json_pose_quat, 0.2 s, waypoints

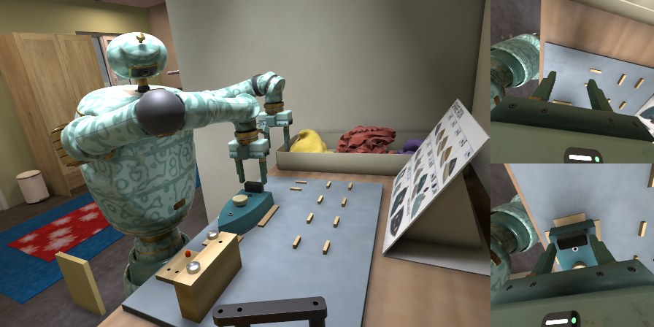R 438 40 909, 1 0 -100, 100 0 1, 64. L 439 251 953, -1 0 -100, 100 -1 -1, 60. Base. Camera 824 -659 1226, -48 82 -31, 88 46 -13
{"right": {"position": [0.438, 0.040, 0.909], "rotation": [0.004, 0.705, 0.709, 0.002], "gripper": 0.064}, "left": {"position": [0.439, 0.251, 0.953], "rotation": [0.002, -0.709, -0.705, 0.002], "gripper": 0.060}, "base": [0.000, 0.000, 0.000]}

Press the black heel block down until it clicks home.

{"right": {"position": [0.438, 0.040, 0.913], "rotation": [0.003, 0.706, 0.709, 0.002]}, "left": {"position": [0.440, 0.251, 0.952]}}
